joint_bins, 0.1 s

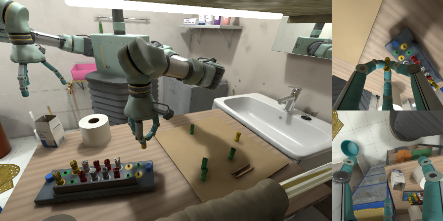R joints 105 25 -83 104 -117 123 127, 449 -81 202, 0 0 -100, 0 100 0, 142, tips 0 -82 147, 71 41 147, -71 41 147. L joints 80 62 -66 102 -142 135 7, 465 389 110, -1 0 -100, 94 34 -1, 9, tips 0 11 146, 12 -7 146, -11 -6 146. Torso joints 262. Base. Camera 784 590 413, -81 -32 -48, -38 92 3

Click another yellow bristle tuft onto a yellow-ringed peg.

129 128 128 128 128 128 128 255 128 128 128 128 128 128 128 128 128 132 122 122 120 130 125 126 31 128 128 128 128 128 128 128 128 128 127 128 128 128
